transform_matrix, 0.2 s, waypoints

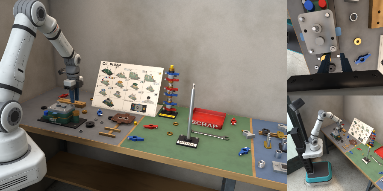R 477 279 924, 0 1 -100, 89 45 0, 28. Base. Camera -112 -967 1459, 62 70 -35, 76 -65 3
matrix: -0.446 0.895 -0.003 0.477 0.895 0.446 0.007 0.279 0.008 0.000 -1.000 0.924; gripper: 0.028
base: 0.000 0.000 0.000

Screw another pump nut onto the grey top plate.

matrix: -0.777 0.629 -0.006 0.498 0.629 0.777 0.005 0.263 0.008 0.000 -1.000 0.909
